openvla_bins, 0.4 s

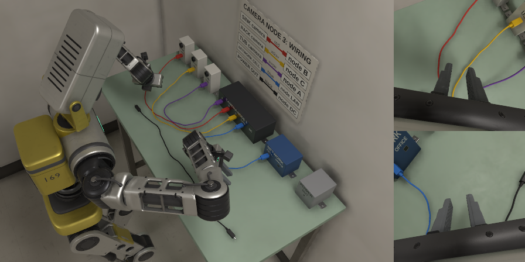R 106 161 1331, 54 60 58, -19 77 -62, 27. L -182 -195 1615, 10 8 99, 98 14 -11, 27. Base. Camera 1222, 1 -63 -78

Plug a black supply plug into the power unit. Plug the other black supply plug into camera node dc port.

126 189 89 128 158 164 62 95 158 115 128 94 85 62 128 128 128
